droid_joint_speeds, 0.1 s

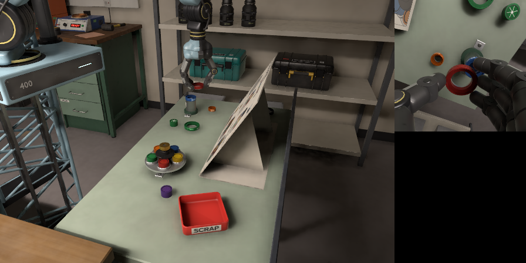R joints -42 40 20 112 -24 33 -135, 385 518 134, 0 0 -100, -83 -56 0, 47, tips 0 -34 176, 30 28 177, 0 36 179, -30 27 177. Torso joints 628. Camera 960 -489 553, -44 76 -49, 87 50 -1

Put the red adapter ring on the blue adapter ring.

[0.39, 0.10, 0.51, 0.15, -0.58, 0.04, -1.41, 0.79, 0.000, 0.016, -0.001, 0.000, -0.011, 0.001, 0.000, -0.010, 0.000, 0.000, 0.000, 0.000, 0.000]
